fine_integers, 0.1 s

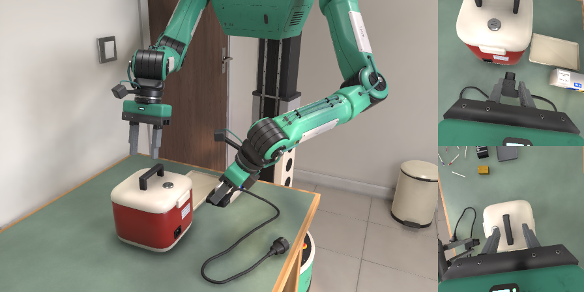R 731 82 1019, 26 6 -96, 23 -97 0, 50. L 635 242 909, 11 -54 -83, -98 -19 -1, 34. Camera 1273 703 1382, -74 -54 -39, -59 81 1
73108,8210,101922,-30584,-3510,-4177,4978,63452,24225,90950,20813,-17259,6389,3408

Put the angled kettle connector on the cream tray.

73044,4897,105616,-30602,-3499,-4112,4978,58186,21973,91438,20420,-17500,6241,2441
